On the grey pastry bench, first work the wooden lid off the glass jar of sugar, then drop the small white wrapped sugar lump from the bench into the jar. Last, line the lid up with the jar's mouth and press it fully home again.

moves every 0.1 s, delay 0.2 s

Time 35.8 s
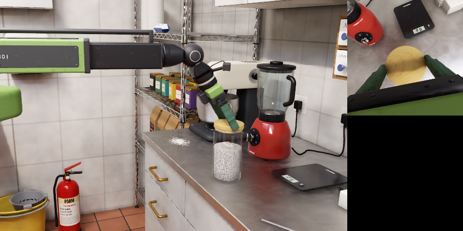C514 R548580543550586512523500403098e490522530

hold
R500500500
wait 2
R500500500500500500512
hold
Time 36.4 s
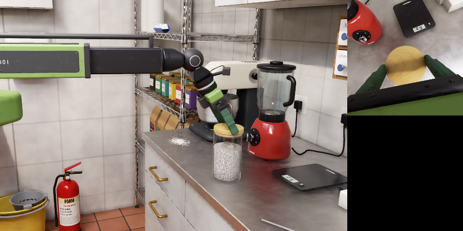C514 R548582543550586512523500403098e490524530

hold
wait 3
R500499500500500499500
R500496500501500497500
R500492500502500494500
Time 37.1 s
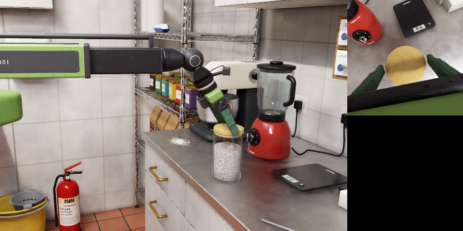C514 R548582543550586512523500403110e490524530

R499489500502500492500
R499488500502500491500
R499489500502500492500
R500491500502500493500
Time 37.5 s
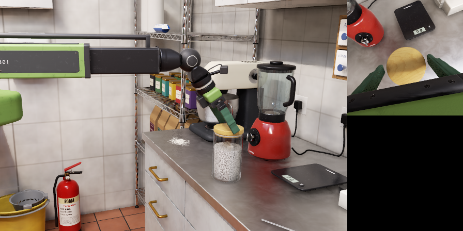C514 R547579543555582513523500403110e485524529

R500494499
hold
hold
hold
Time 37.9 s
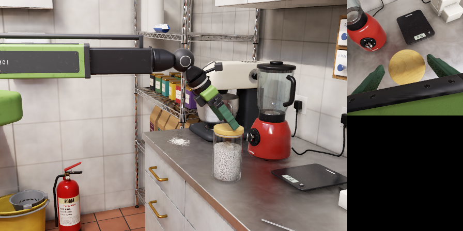C514 R547577543561578515523500403110e482525528

R501499500500500500460
R502499500500500500460
R504500500499500500460
R504501500499500501460
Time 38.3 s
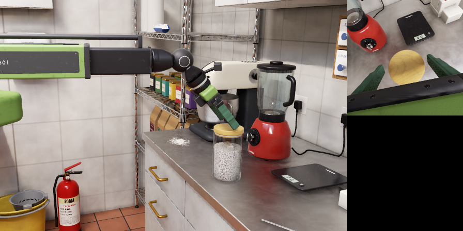C514 R547577543562577515523500403098e482525528

R504502501499500502467
R503503501
R502504501499500503500
R501505500499500504500
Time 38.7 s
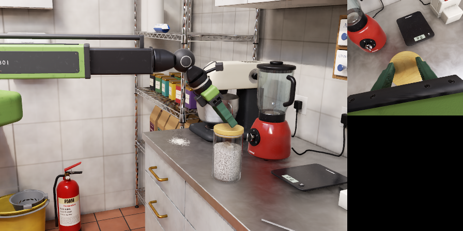C514 R549577543561578514523500403044e484525528

R500506500499500505500
R500506500499500505500
R500506500499500505500
R500506500
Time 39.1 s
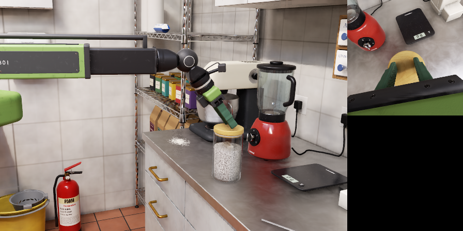C514 R549579543557581513523500403044e486525529

R500506500499500504500
hold
R500505500
R500502500500500501500
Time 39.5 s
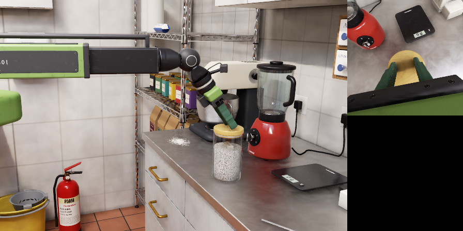C514 R549579543556582513523500403044e488525529

R499498500501500498500
R497494499501500495500
R494491499502500494500
R494492499501500495500
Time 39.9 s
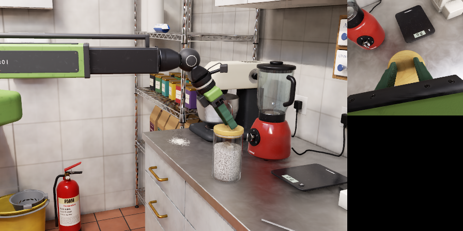C514 R549579543557581513523500403044e485525529

hold
hold
hold
hold
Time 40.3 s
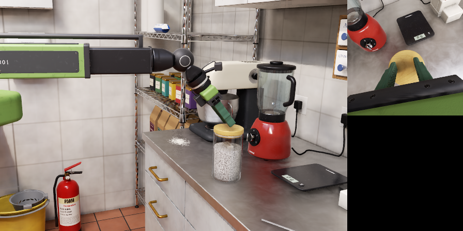C514 R547577543561578514523500403044e482524528

R490499498500500499540
R479499495500500499540
R465499492501500499540
R455499489501500499540
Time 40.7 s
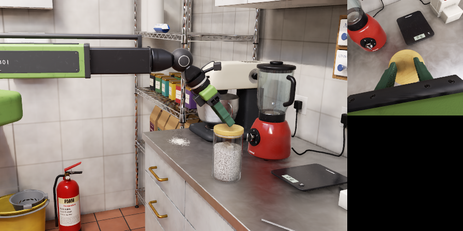C514 R545576542562577514523500403059e479524527

R447501487500500500536
R443503486499500502500
R447504487499500503500
R455504489499500503500
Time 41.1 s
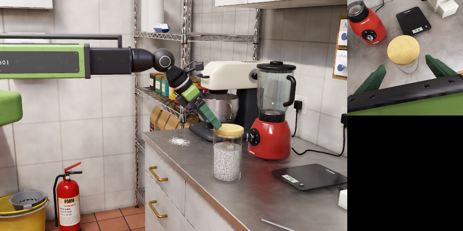C514 R528576538562577514523500403110e462525523

R466505492499500503500
R474504494
R484503496500500502500
hold
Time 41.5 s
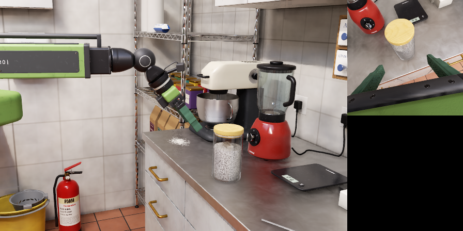C514 R514577535560579514523500403110e451524521

hold
hold
hold
hold
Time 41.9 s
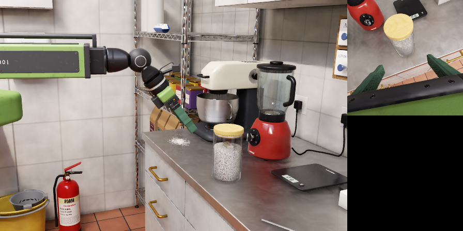C514 R513578535559580514523500403110e449524520

hold
hold
hold
hold
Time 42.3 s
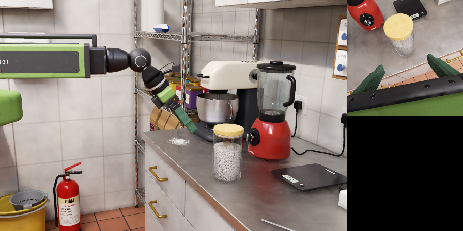C514 R513578535559580514523500403110e450524520

hold
hold
hold
hold
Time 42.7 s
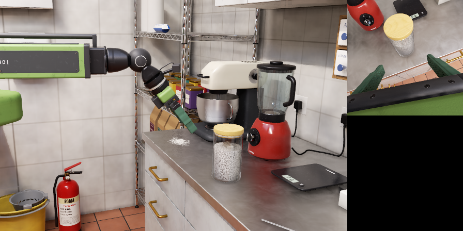C514 R513578535559580514523500403110e450524520

done
